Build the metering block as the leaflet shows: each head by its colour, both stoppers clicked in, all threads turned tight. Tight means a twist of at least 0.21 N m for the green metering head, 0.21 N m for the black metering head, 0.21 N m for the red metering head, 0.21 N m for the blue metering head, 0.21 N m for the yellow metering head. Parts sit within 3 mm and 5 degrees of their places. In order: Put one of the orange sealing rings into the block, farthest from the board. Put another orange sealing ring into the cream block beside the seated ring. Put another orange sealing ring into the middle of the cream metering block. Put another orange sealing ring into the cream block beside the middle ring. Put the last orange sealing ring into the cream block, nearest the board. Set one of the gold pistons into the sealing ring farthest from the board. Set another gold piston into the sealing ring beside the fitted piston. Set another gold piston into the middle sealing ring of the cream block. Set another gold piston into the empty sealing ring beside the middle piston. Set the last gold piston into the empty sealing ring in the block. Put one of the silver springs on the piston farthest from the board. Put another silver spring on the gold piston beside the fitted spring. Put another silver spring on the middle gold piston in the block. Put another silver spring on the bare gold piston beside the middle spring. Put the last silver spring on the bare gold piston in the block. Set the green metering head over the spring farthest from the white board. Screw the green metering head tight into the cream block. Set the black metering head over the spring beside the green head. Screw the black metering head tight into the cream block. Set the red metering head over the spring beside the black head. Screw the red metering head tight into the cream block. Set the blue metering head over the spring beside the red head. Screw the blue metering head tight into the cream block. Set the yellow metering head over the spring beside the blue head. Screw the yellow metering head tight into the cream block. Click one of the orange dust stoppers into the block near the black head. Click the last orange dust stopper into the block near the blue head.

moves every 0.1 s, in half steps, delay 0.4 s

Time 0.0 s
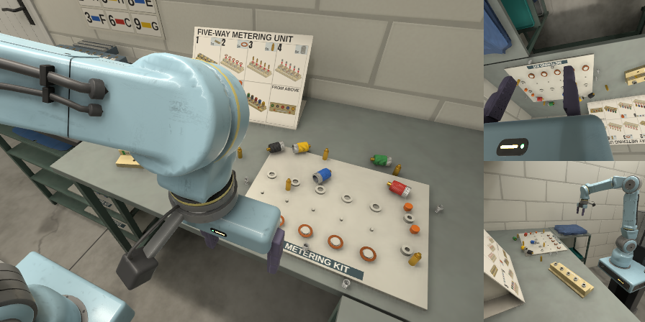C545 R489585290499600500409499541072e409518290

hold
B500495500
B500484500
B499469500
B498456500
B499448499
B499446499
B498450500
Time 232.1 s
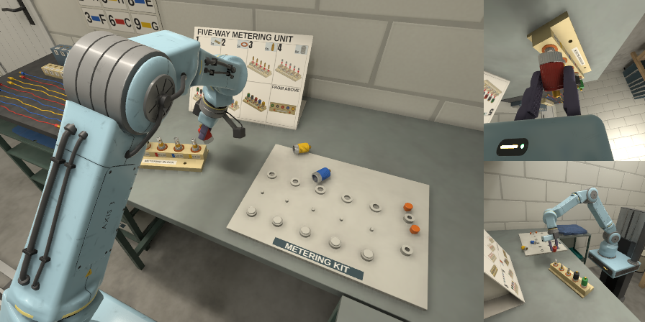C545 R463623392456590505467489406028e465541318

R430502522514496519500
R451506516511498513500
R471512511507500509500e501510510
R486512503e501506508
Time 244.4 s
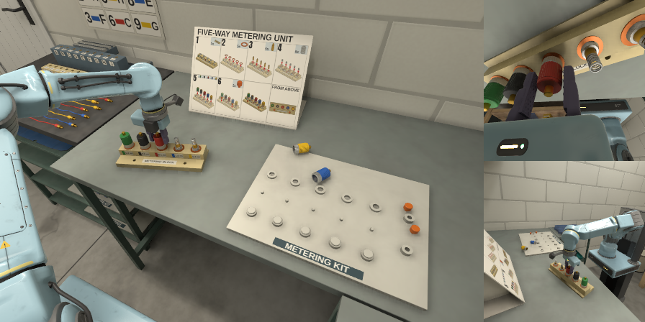C545 R434637404500600500598500479037e385565342

R489500513500394500500
R487500509500392500500e528484495
R485500507500390500500
R482500504500392498500
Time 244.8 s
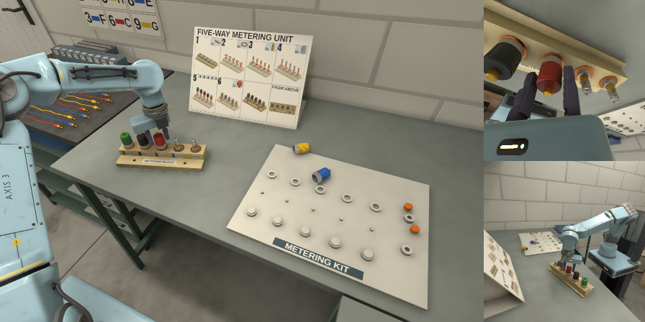C545 R433637407500600500581500559037e395557341

R484500499500392498500
R484500495500392500500
R485500493500392500500
R487500489500390500500
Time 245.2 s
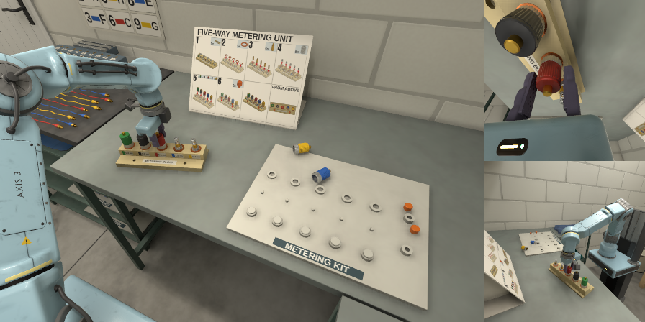C545 R430637409500600500511500599037e402553340

R487500487500390498500
R491500485500392498500
R494500482500394500500
R501500484500390500500
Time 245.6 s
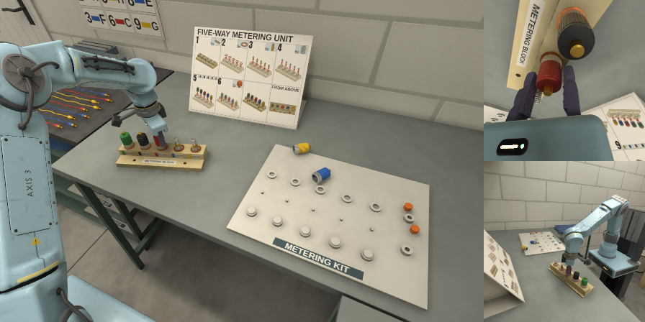C545 R427637408500600500434500576037e409549338

R502500482500390498500
R505500484500390498500
R509500485500392500500e531490489
R511500489500394500500e533492491
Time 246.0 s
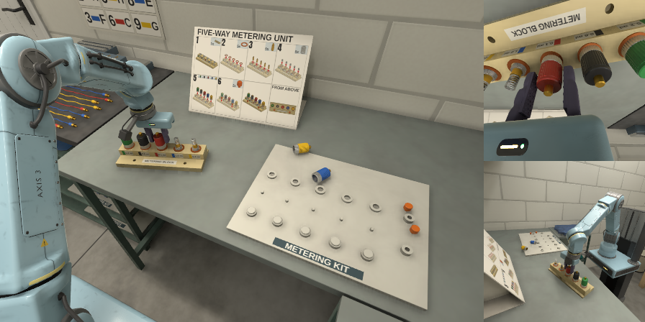C545 R425637405500600500400500502037e417544335

R513500489500392498500e539494492
R517500492500390498500e541498492
R518500496500390500500
R516500501500392500500
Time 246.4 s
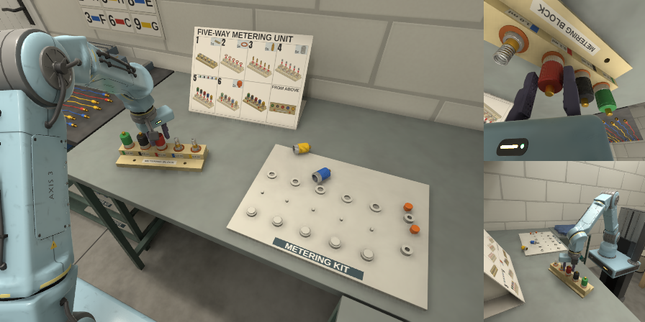C545 R427637401500600500431500427037e425542332

R516500503500392498500
R515500507500390498500
R513500509500398500500
R509502509500424500500
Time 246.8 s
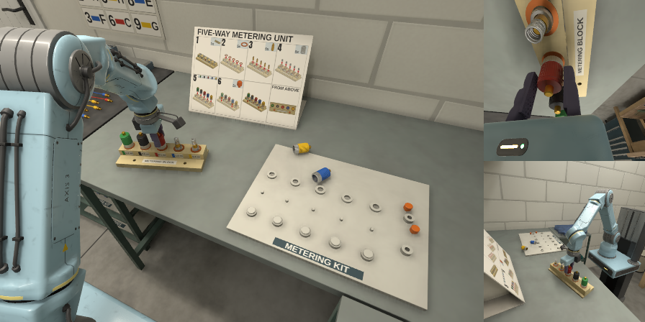C545 R430637400500600500508500400037e434541331

R503500508500450500500
R501500506500472500500
R500500504500482500500
hold
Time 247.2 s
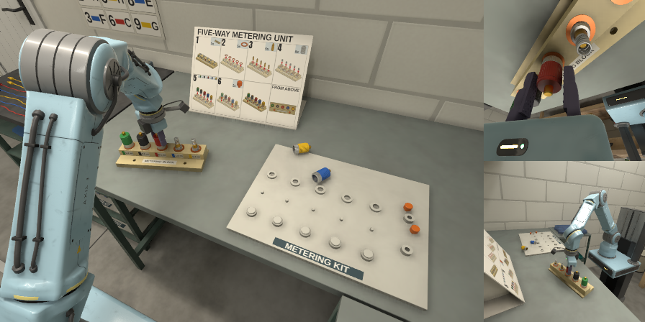C545 R433637401500600500576500435037e443543331

hold
R500500500500500500483
hold
hold
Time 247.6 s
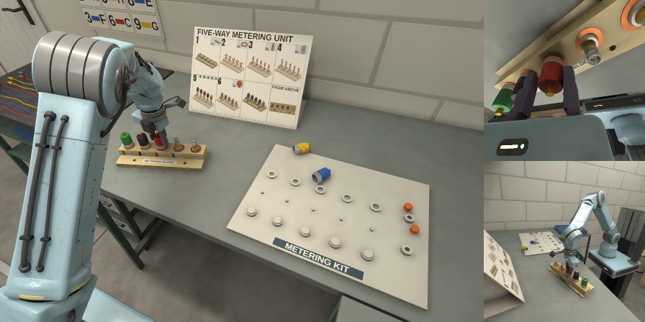C545 R433637403500600500588500452037e445545332

hold
hold
hold
R502500498500504500500
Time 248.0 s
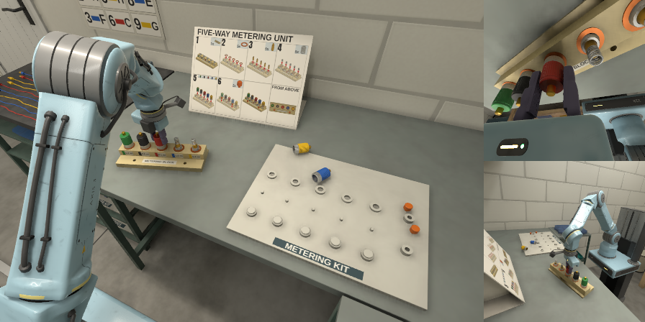C545 R433637403500600500588500452029e445545332

R500500496500526500500
R496500496500552500500
R493500495500576500500
R491500493500596502500
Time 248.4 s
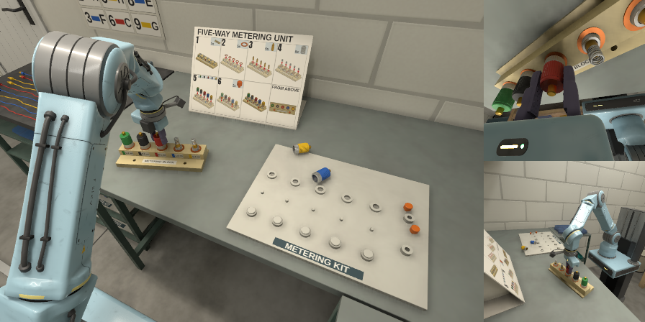C545 R433637403500600500588500452028e445545332

R488502495500608502500
R486502497500610502500e454492500
R486502501500610502500
R486500503502610502500
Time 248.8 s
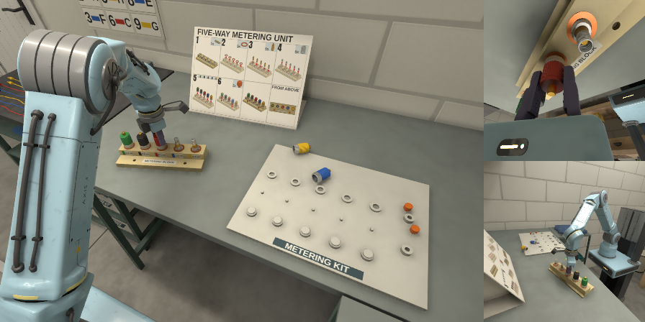C545 R432637402500600500558500419028e442544332

R487500507502612502500
R489500509502610502500
R491500511502612502500
R493500513502610502500
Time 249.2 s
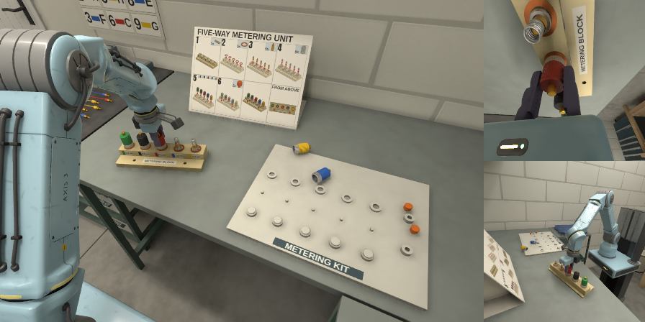C545 R429637401501600499478499402028e432542332

R495500514502610502500
R497500516502610502500
R501500516502610500500e459512510
R503500516502610500500e457514512
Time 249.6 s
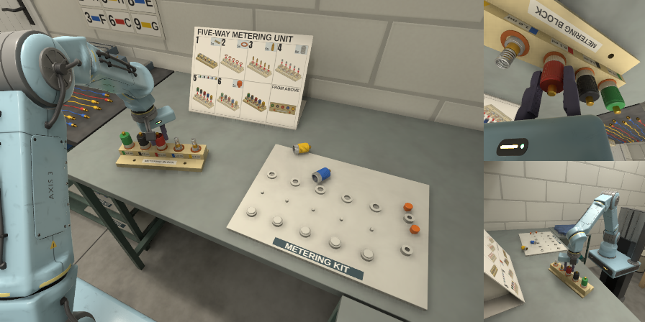C545 R427637403500600499412500452028e424543333

R507500513502612500500e463516511
R509500511502610500500e467518509
R511500509502610500500e467518509
R513500507502612500500e465518511
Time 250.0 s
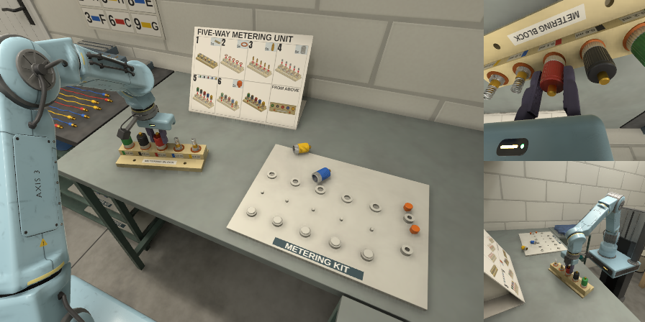C545 R426637405500600499406500534028e416545335

R514500505502610500500e467518509
R514500501502608502500e467520509
R514500497502610502500e465520507
R514500495502612500500
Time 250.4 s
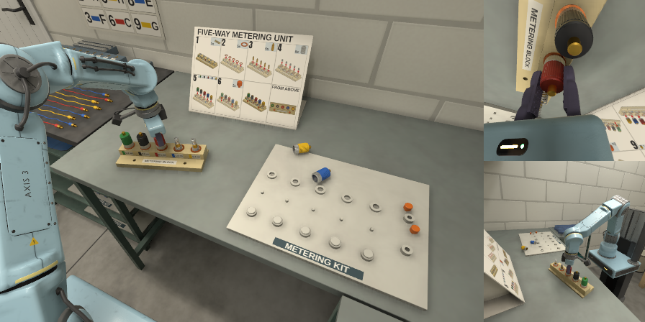C545 R428637408500600499463501593028e408549337

R511500493502610500500
R509500489500610500500
R507502487500610500500
R505502488500610500500
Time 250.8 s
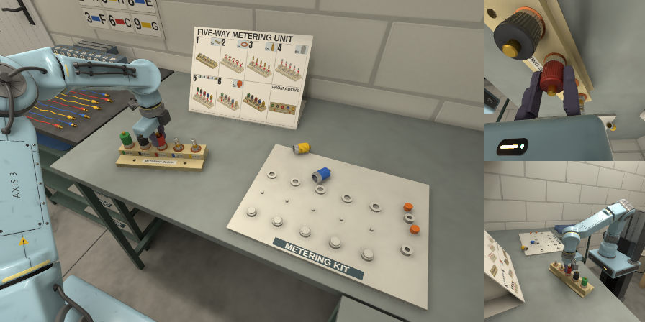C545 R431637408500600499545501589028e400554340

R501502486500608500500
R499502486500610500500
R495502486500610500500
R493500489500604500500
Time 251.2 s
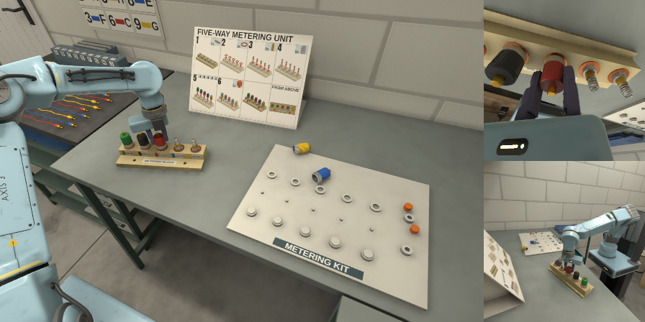C545 R433637406500600499597500525028e392559341

R493500493500568500500
R498500496500526500500
hold
hold
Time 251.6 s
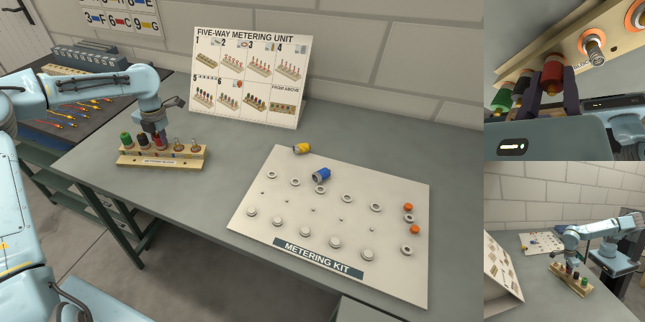C545 R433637403500600500584500445028e383566342

R500500500500498500510
R500500500500500500509
R502500498
R506500495500494500500
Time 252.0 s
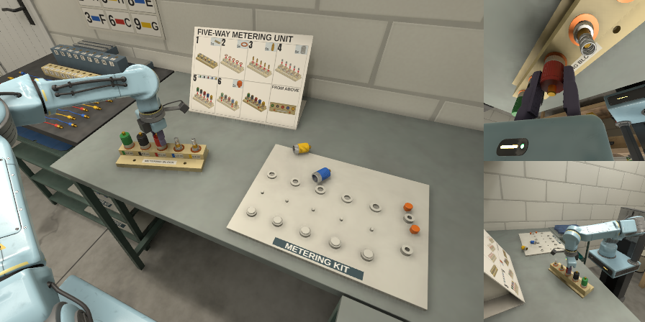C545 R432637402500600500570500429028e379570342

R508500499500474500500
R508500503500450500500
R507500511500422500500e528474497
R505500516500400500500
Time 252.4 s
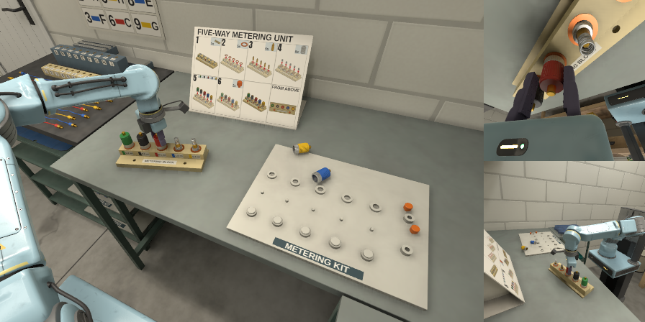C545 R432637402500600500570500429037e379570342

R504500518500390500500
R501498516500392500500
R495498516500390500500
R493500517500390500500
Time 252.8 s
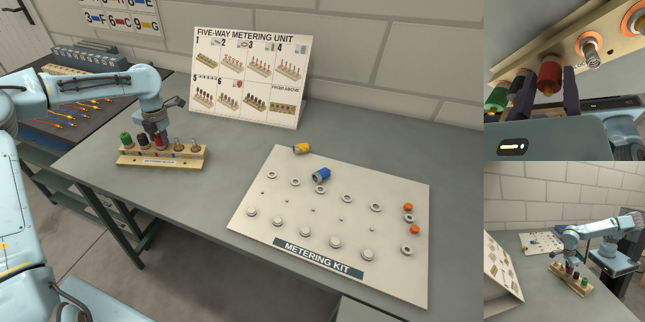C545 R434637403500600500595500468037e384566342

R489500515502390500500
R487500511500390500500
R485498507500390498500
R484500505500390498500
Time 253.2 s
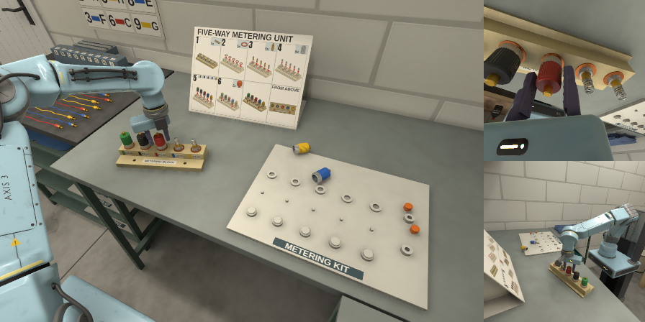C545 R434637407500600500587500549037e394558341

R482500500500390500500e525482492
R484500497500390500500
R483500493500390498500
R485500491500392498500
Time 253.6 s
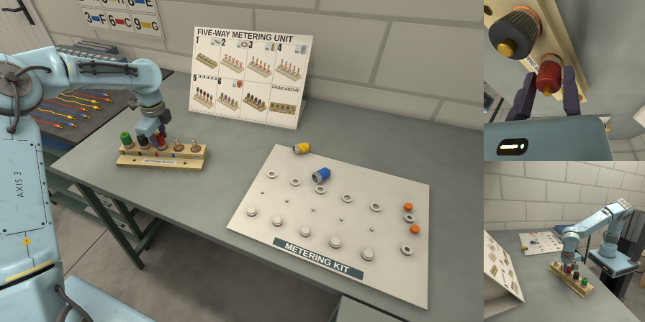C545 R431637409500600500521500598037e402553340

R487500489500390500500
R491500485500390500500
R494500482500390498500
R496500482500390498500
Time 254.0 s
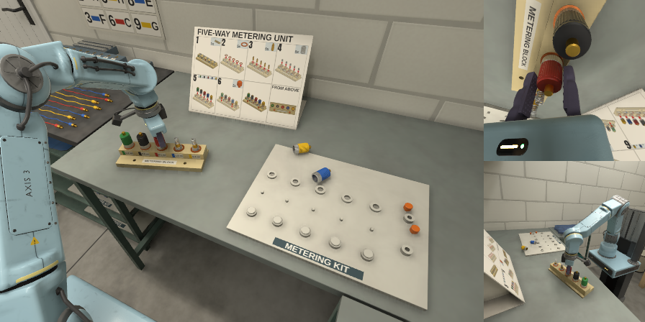C545 R427637408500600500441500581037e408549338

R501500484500390498500
R505500484500390498500
R507500483500390500500
R511500487500390500500
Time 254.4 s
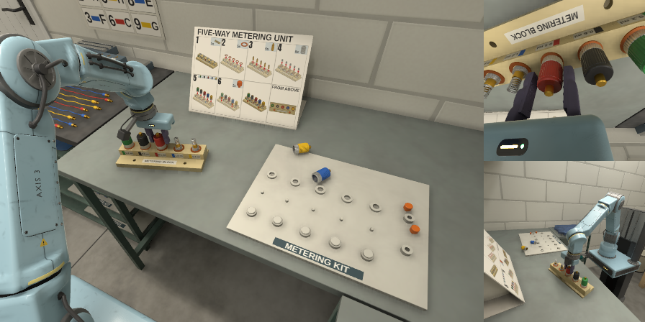C545 R425637405500600500400500509037e416545335

R513500489500392498500e534496493
R515500493500390498500e534498493
R518500494500390498500
R518500498500390500500
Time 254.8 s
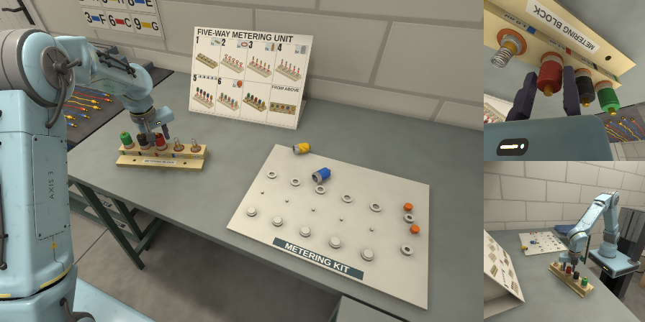C545 R427638401500600500427500432037e425542332

R514500503500392500500
R515500507500398498500
R511500507500422498500
R507500505500448500500
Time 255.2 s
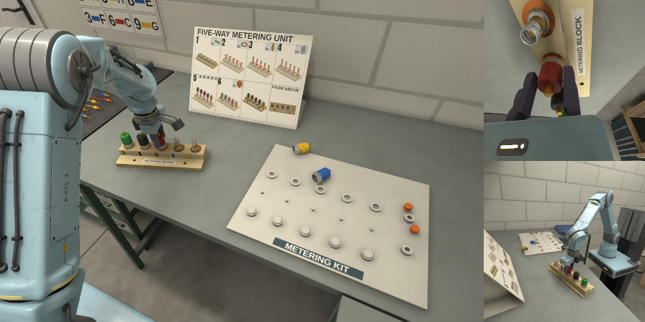C545 R430638400500600500502500400037e433541331

R503500506500468500500
R500500504500482500500
R500500502498492500500
hold
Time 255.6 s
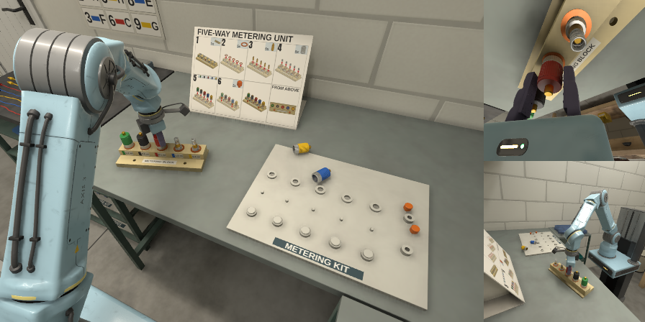C545 R433637401500600500564500423037e441543331

R500502500500500500500
hold
hold
R500500500500500500483
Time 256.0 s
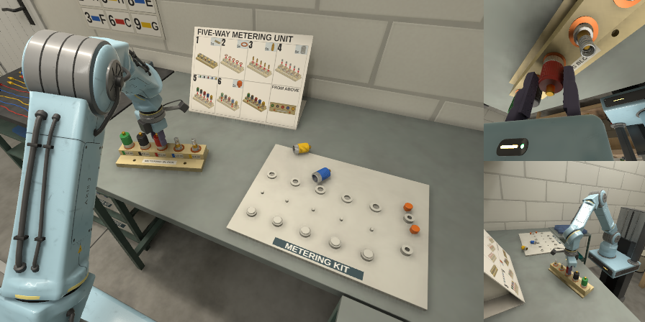C545 R433637402500600500573500432037e443544332

hold
hold
hold
hold
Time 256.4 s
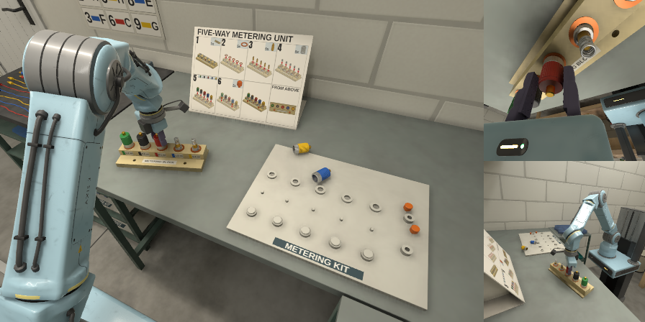C545 R433638402500600500573500432037e443544332

hold
R502500498500504500500
R500500496500524500500
R496500496500548500500
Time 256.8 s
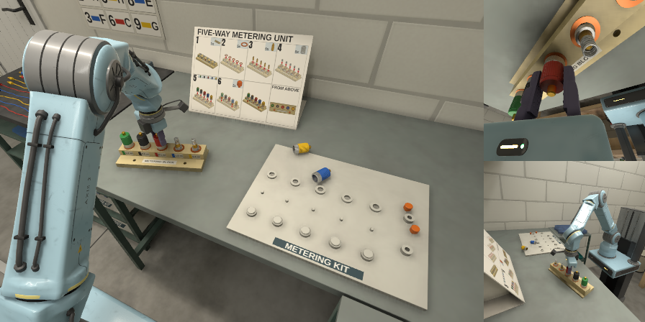C545 R432638402500600500573500432028e443544332

R492500497500574502500
R490500495500596502500
R488500497502608502500
R486500501502612502500e454494500
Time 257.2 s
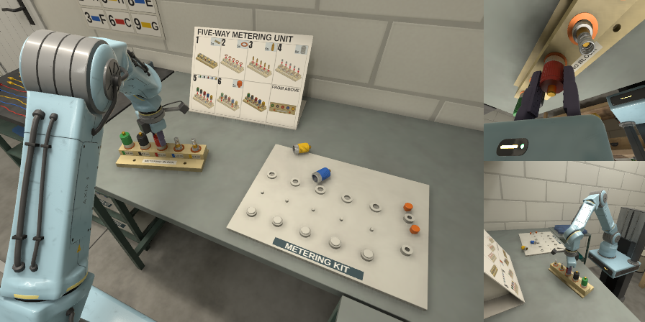C545 R432638402500600500564500423028e442544332

R486500503502612502500
R487500507502610502500
R489500509502612502500
R491500511502612500500
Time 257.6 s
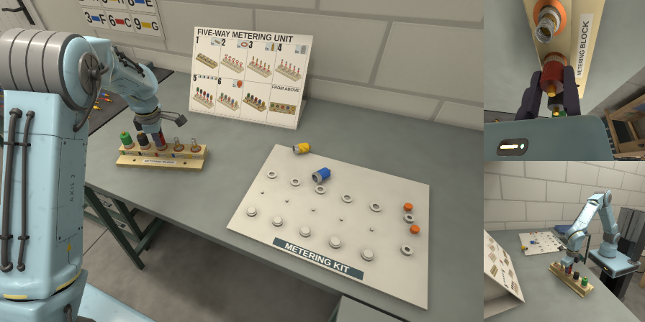C545 R430638401500600499496499400028e436542332

R493500513502612500500
R495500514502612500500
R499500514500610500500
R501500514500612502500
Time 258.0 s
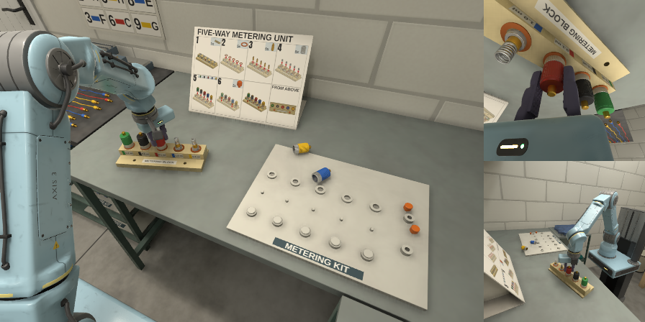C545 R427638402500600499422499437028e426542333

R505500514500612502500e459516512
R507500513500612502500
R509500511500610502500
R511500509500610502500
